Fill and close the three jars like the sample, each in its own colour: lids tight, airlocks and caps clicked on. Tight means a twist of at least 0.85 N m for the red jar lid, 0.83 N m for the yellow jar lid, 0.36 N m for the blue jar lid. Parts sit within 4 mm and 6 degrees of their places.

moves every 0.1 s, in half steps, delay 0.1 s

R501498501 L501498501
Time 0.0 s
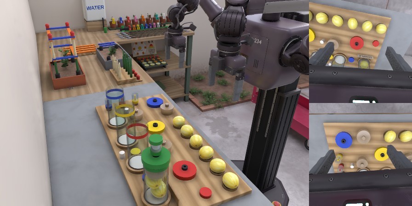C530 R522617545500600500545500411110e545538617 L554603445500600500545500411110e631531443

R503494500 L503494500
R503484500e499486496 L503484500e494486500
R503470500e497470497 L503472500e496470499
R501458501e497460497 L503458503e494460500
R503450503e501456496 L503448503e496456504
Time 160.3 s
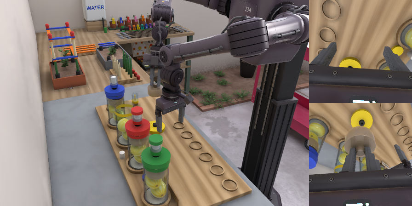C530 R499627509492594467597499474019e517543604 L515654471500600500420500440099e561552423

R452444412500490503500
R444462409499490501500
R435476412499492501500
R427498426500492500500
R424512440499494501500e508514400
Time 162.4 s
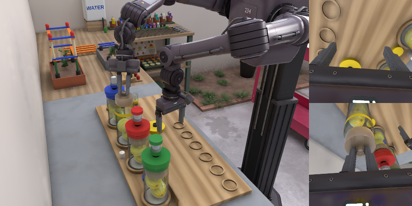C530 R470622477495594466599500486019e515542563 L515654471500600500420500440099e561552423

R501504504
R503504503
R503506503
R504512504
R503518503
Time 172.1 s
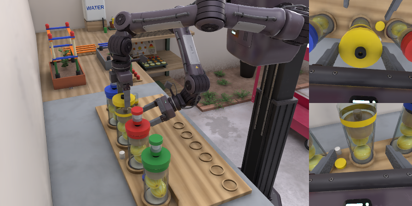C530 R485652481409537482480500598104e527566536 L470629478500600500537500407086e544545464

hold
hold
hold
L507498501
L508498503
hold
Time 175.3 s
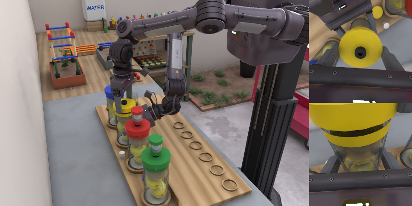C530 R466660478409537481480500598077e524572542 L470635479499600500458500409086e544546464

L506510500497602500500e496514507
L506510500497604500500e497510508
L506510500497604500500e497508508
L506510500499602501500e499510507
L506510500499602501500e497514503
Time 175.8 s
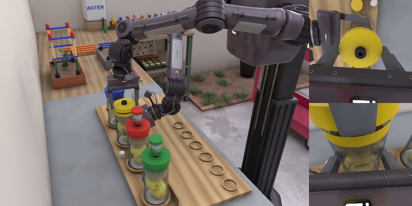C530 R466660478409537482480500598077e524572542 L470635479500600501402500482086e543546465

L506510500499604501500e497512503
L506510500499604501500e499510507
L506508500499604501500e497510500
L506508500499602501500e499506501
L506508500499602501500e499506501
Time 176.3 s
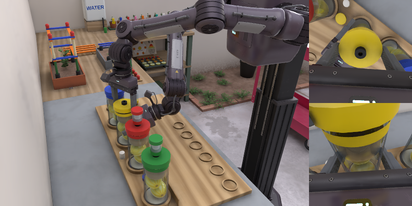C530 R466660478409537482480500598077e524572542 L470636478500600500429500571086e543546465

L506508500499604501500e497514500
L506508500499602501500e497514500
L506508500500602500500e497510503
L506508500500604500500e499508507
L506508500500604500500e497512503
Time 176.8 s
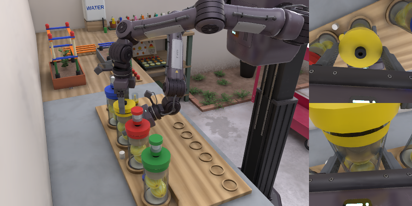C530 R466660478409537482480500598077e524572542 L470636478500600500517500598086e543546465

L506506500500604500500e497512503
L506506500500602500500e497514506
L506506500500602500500e497514506
L506506500500602500500
L506506500500602500500e499504507
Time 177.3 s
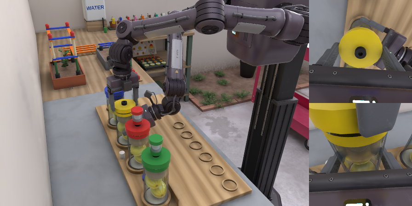C530 R466660478409537482480500598077e524572542 L470636478500600500591500542086e543547464

L507506501500600500500
L507506501500584500500
L507506501500564500500
L506506500500536500500
hold
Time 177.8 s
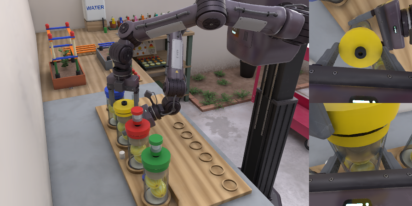C530 R466660478409537482480500598077e524572542 L470636478500600500595500469086e544543465

hold
L504498501
hold
hold
hold
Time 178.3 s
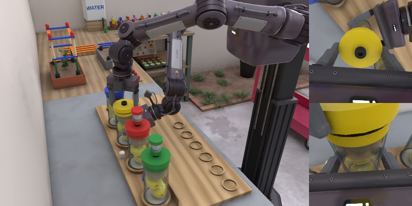C530 R466660478409537482480500598077e524572542 L470636478500600500594500467086e544543465

L504498501500500500510
L504498501500500500509
hold
hold
hold
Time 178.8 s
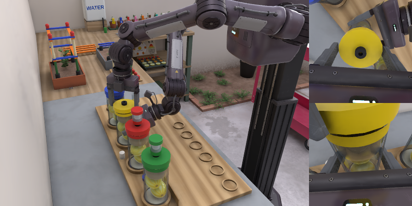C530 R466660478409537482480500598077e524572542 L470636478500600500594500467095e544542465

hold
L504500501500498500500
L506502500500482500500
L508504500500458500500
L506502500500430500500
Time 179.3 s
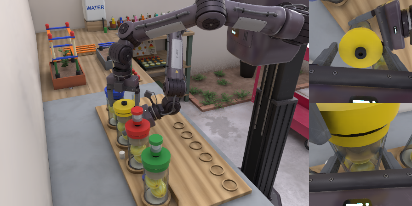C530 R466660478409537482480500598077e524572542 L470636478500600500597500477095e544543465

L506500500500410500500
L506500503500400500500
L506500500500398500500
L506500500500398500500
L506498500500398500500
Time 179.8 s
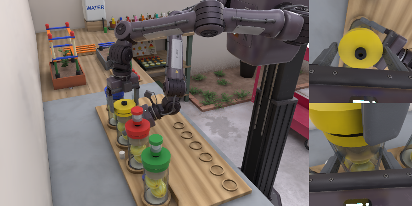C530 R466660478409537482480500598077e524572542 L470637478500600500580500560095e543549464

L507498501500398500500e497514511
L507500501500398500500
L507498501500398500500e499506510
L507500501500398500500e499504510
L506498500500396500500e499508513
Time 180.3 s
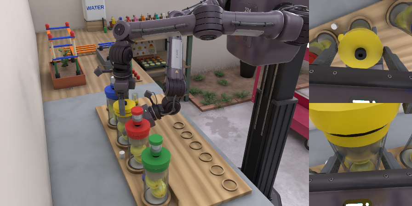C530 R466660478409537482480500598077e524572542 L470637478500600500495500600095e543551464

L507498501500398500500e499508513
L507498501500414500500
L507498501500434500500e499504510
L507500501500460500500
hold
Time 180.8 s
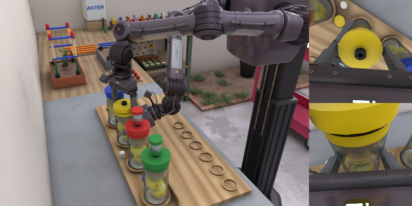C530 R466660478409537482480500598077e524572542 L470637478500600500426500567095e543551465

hold
L508498500500500500479
hold
hold
hold
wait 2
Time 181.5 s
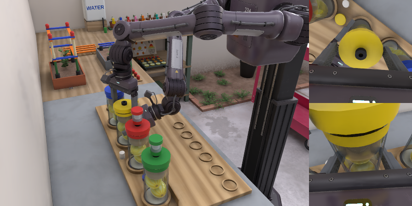C530 R466660478409537482480500598077e524572542 L470637478500600500423500564095e543551464

hold
hold
hold
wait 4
L508498500
hold
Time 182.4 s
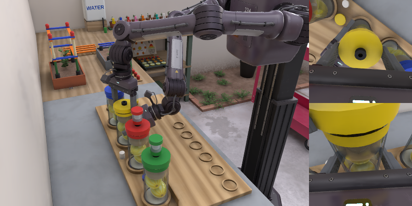C530 R466660478409537482480500598077e524572542 L470637478500600500423500564086e543551464

hold
L508498500500524500500
L508498500500550500500
L507498501499576499500
L507498501497594500500
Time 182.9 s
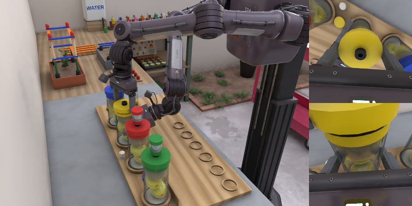C530 R466660478409537482480500598077e524572542 L470637478499600501436499577086e543550463

L508498500499600501500
L507498499500602500500e500494508
L507498499499602499500e497506514
L506498500497602500500e497508511
L507498499497602500500e497510508
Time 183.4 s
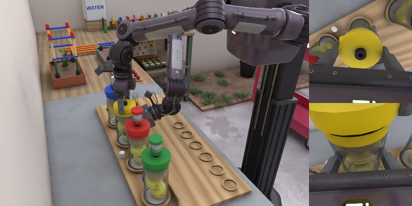C530 R466660478409537482480500598077e524572541 L470637478500600501523500597086e544546464

L507498499500598500500
L507496499500572500500e499504510
L507496499499546501500
L506496500500532500500e497514511
L506496500499530499500
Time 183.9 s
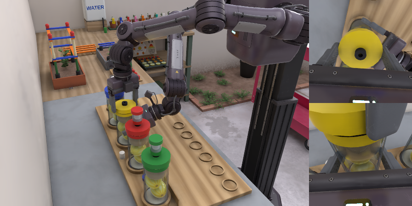C530 R466660478409537482480499598077e524572541 L470637478499600500583500555086e544545463

L506496500500530500500
L507496499499530501500
L507496499499530501500e499510510
L507496499500530500500
L504496499500522500500
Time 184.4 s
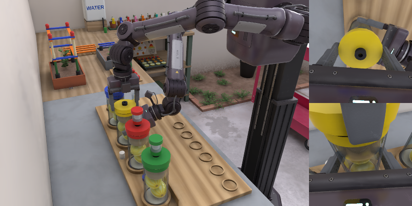C530 R466660478409537483482499598077e524572541 L470637479500600500595500532086e544546463

hold
hold
L506496500499514501500
L506496500499522501500e497512506
hold
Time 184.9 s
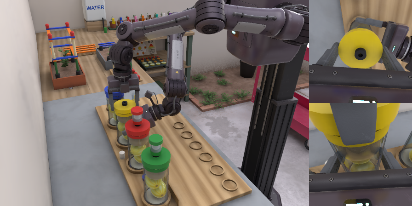C530 R466660478408537484483499598077e525573541 L470637479500600500597500523086e544546464

L506496497500512500500
hold
hold
L504496499499512501500
L504496499499518501500
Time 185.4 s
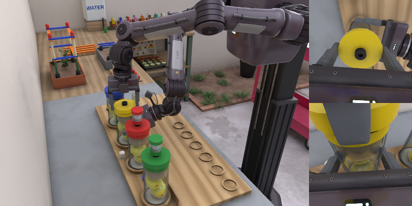C530 R466660478408537485483499599077e525573541 L470637479500600501598500518086e543547464

hold
hold
L504496499499504501500
R500498500499492499528 L504496499499498501512
L504496499499498501500
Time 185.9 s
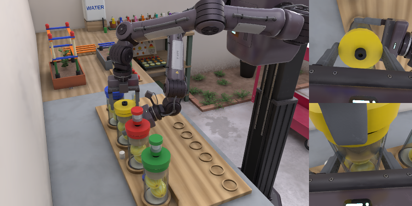C530 R466660478408537484483499599077e525573541 L470637479500600501599500514086e543547464

hold
hold
hold
hold
hold
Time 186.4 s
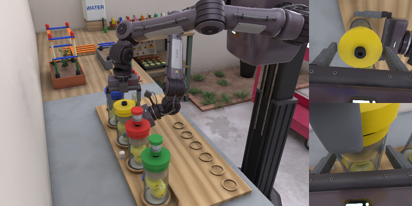C530 R466660478409537482480500598105e524572542 L470637478499600500599501515098e544547463

hold
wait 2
L504498501
hold
hold
R523490506e493504513 L504480499
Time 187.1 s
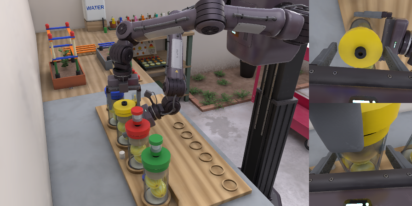C530 R466660478409538482480500598105e524571542 L470637478499600500599501515098e543547464

R544482510e484504527 L507460490501496499500
R552478513e483512537 L511446466506486500500
R552478513e484514535 L516442442508472503460
R554478514500496497500 L519440422513458504460
R549480521503492492460 L519438414517448506460
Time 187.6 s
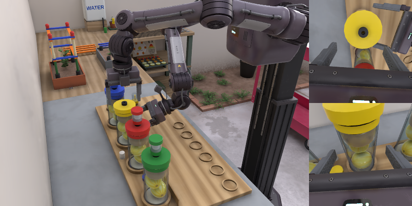C530 R477655480410538481480500598105e520573549 L472625469498600504595501530098e546540455

R537486551507480476460 L517436410518444507500
R525490585514468458460 L516436411518444510500
R512498612524458445500e471356630 L513440417514450511460
R508502619533450439460e489402671 L513444425510458510460
R505500619537446438466e508456673 L510458445506474506470
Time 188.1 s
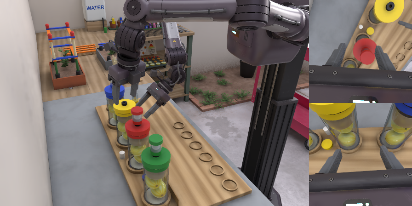C530 R485653500435569468454498589073e513551571 L475608444483597516569500572058e560535429

R499500622540448444500e518498643 L509474463503488503500
R491500624537456455500e521518606 L504488482
R485500627531466466500e521520578 L503496494500498500500
R481500626518482482500e528526579 Le493494510
R477502624507494493500 L504498501
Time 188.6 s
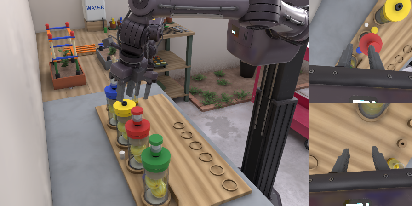C530 R483653533482596478422500563047e517548607 L476603437480597516562499579032e565533423

R475512623
R475520609e535526558
R478528572e520530531
R486532537
R493518510
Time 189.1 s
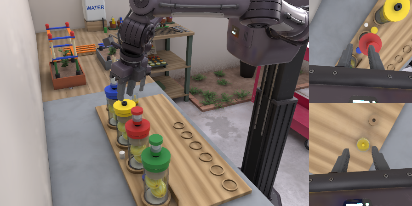C530 R476658560484596479422500562047e527554626 L476603437480597516562500579032e566533424

R500504500
hold
R504498501
R501502501
R497526494
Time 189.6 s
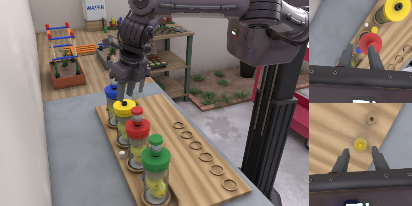C530 R476660560484597479422500562047e527555626 L476603437480597516562500579032e566533424

R496548487
R496548487
R496534490
R499516496
hold
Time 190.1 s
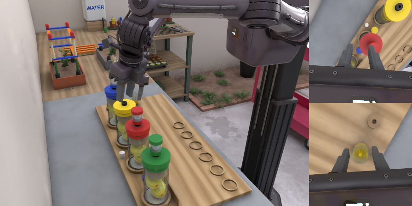C530 R474671558484597480422500562047e524559621 L476603437480597516562499579032e566533424

hold
R503498500500500500474
hold
hold
hold
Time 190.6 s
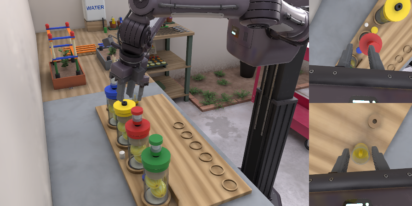C530 R474671558484597480422500562047e523560621 L476603437480597516562500579032e566533424

hold
hold
hold
hold
R503476494
R504452484
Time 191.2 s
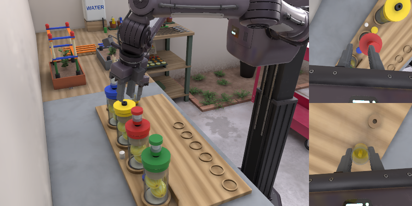C530 R474670558484597480422500562033e523560621 L476603437480597516562500579032e566533424

R510432451
R515424421
R516420402e471470445
R517422398e469466435
R516422397e471468428
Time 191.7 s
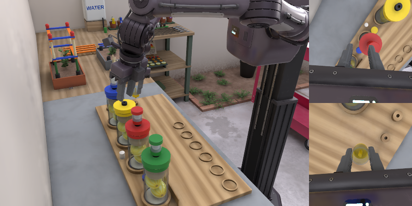C530 R476651540484597480422500562033e521553616 L476603437480597516562500579032e566533424

R516424397e475470426
R516424397e478468415
R515424395
R510426394
R506430393
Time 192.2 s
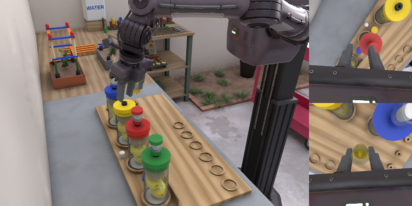C530 R480631511484597480422500562033e514544595 L476603437480597516562499579032e566532424

R495436390
R485446391
R468466405
R454488425
R461508457
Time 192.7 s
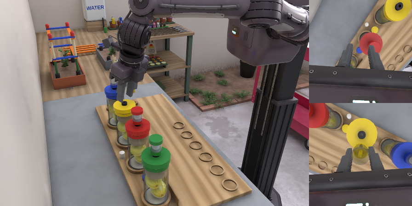C530 R475617482485597480422500562033e516538566 L476603436480597516562499579032e566532424

R479518487
R492514503
hold
hold
hold
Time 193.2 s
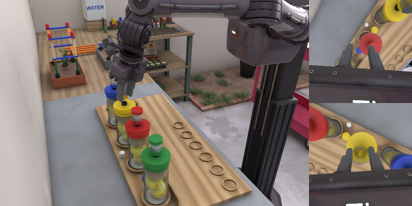C530 R470620478484597480422500562033e517541557 L476603437480597516562500579032e566532424

R501504504
R501510504
R501510504
R503510506
R503512506
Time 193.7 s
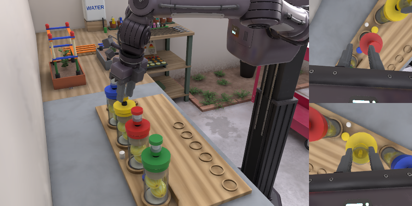C530 R470622478484597480422500562033e517542557 L476603437480597516562499579032e566532423

R504514504
R503514503
R503512503
R503508503
hold
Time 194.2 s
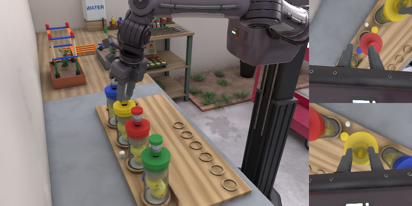C530 R470626478484597480422500562033e517544557 L476603437480597516562499579032e566532423

hold
R503504503500500500500
hold
R503510503
R503518503
R503526503
R503532503
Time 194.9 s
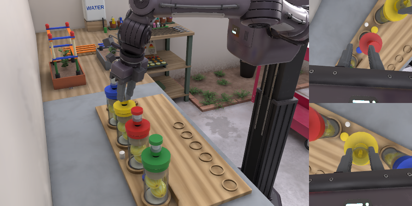C530 R470626478483596479422500562033e517544557 L476603437480597516562500579032e566532424

R501532501
R503534503
hold
R503532503
R503522503
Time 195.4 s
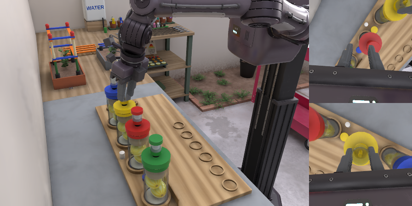C530 R470626478483596479422500562033e517545556 L476603437480597516562500579032e565533424

R503512503
R503504503
R503496503
hold
hold
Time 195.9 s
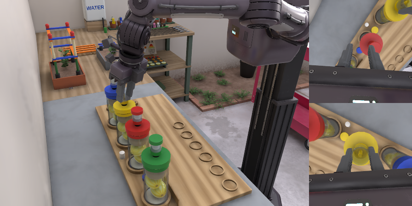C530 R470626478484597480422500562033e517544557 L476603436480597516562499579032e565533424

hold
hold
R503494503
hold
hold
R503496503
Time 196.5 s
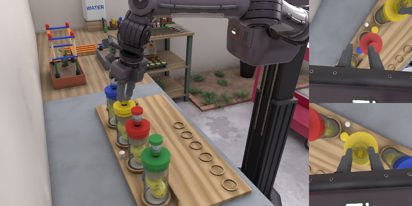C530 R470626478484597480422500562033e517544557 L476603437480597516562499579032e566532423

R504498504500500500513
hold
hold
hold
hold
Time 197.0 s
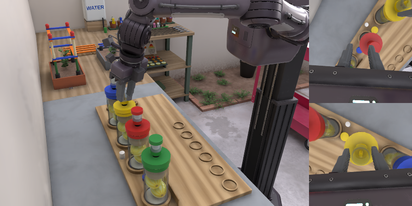C530 R470626478484597480422500562046e517544557 L476603437480597516562499579032e566532423

hold
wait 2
R503502506
hold
R503500506
hold
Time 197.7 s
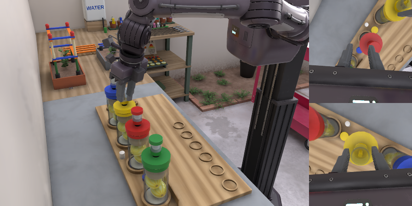C530 R470626478484597480422500562046e517544557 L476603437480597516562499579032e566532423

hold
R506482506
R510466510
R511460511
R515464513499500501540
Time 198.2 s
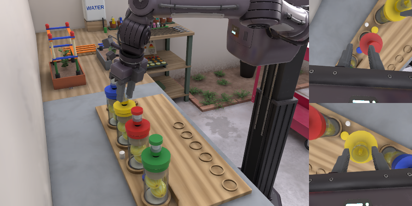C530 R471623479484597480422500562046e516542559 L476603437480597516562499579032e566532423

R525474509497500503540
R535484504496500504540
R540492503491500506540
R540494500490500507540e494498534
R540498500489500508540e496498530
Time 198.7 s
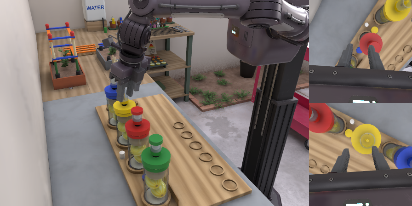C530 R478617480480595476422500562054e515539567 L476603437480597516562499579032e566532424

R547500499487500510536
R565504495479500515500
R582514486470500524500
R577538472462498530500
R560562458457498531500
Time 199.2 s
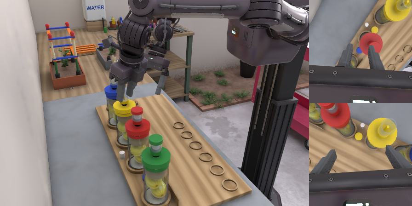C530 R493618478467586460422499562105e514541578 L476603437480597516562499579032e566532424

R529570455460500528500
R500570458467500524500e496586499
R487572459470500524500e499572482
R480576460470500524500
R476576456470500527500
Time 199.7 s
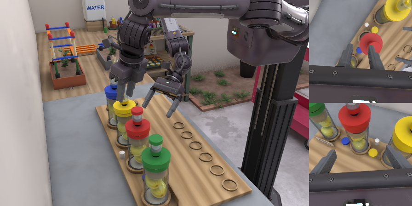C530 R499637466449557436422501562105e512560577 L476603437480597516562499579032e566532424

R476564459476500521500e519572439
R479544465487498513500e519572468
R486524480494498506500e513548487
R494506494
hold
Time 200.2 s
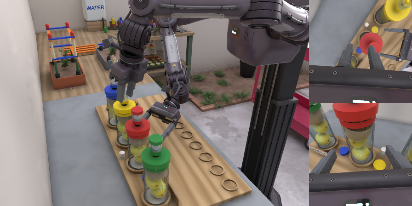C530 R494652456442538428422500563105e515576566 L476603436480597516562499579032e566532424

R501498501500500503500
hold
hold
hold
hold
